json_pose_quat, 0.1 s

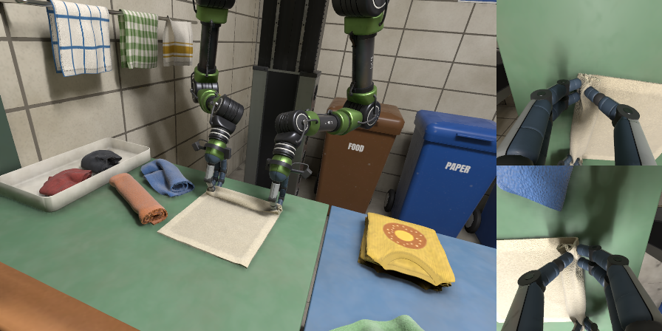R 313 -81 831, 1 0 -100, -100 0 -1, 4, tips 0 -17 146, 12 4 146, -12 3 147. L 317 120 828, 1 0 -100, 100 0 1, 4, tips 0 16 146, 12 -5 147, -12 -5 147. Base. Camera 1011 264 1273, -86 -29 -43, -36 93 8
{"right": {"position": [0.313, -0.081, 0.831], "rotation": [0.004, -0.706, 0.708, -0.001], "gripper": 0.004, "thumb": [0.000, -0.017, 0.146], "index": [0.012, 0.004, 0.146], "middle": [-0.012, 0.003, 0.147]}, "left": {"position": [0.317, 0.120, 0.828], "rotation": [0.003, 0.707, 0.708, 0.004], "gripper": 0.004, "thumb": [0.000, 0.016, 0.146], "index": [0.012, -0.005, 0.147], "middle": [-0.012, -0.005, 0.147]}, "base": [0.000, 0.000, 0.000]}

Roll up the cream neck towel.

{"right": {"position": [0.312, -0.082, 0.835], "rotation": [-0.022, -0.706, 0.707, 0.023], "gripper": 0.000, "thumb": [0.000, -0.004, 0.141], "index": [0.012, -0.003, 0.143], "middle": [-0.012, -0.006, 0.143]}, "left": {"position": [0.315, 0.120, 0.832], "rotation": [-0.021, 0.706, 0.707, -0.022], "gripper": 0.000, "thumb": [0.000, 0.003, 0.141], "index": [0.012, 0.006, 0.142], "middle": [-0.012, 0.004, 0.143]}}
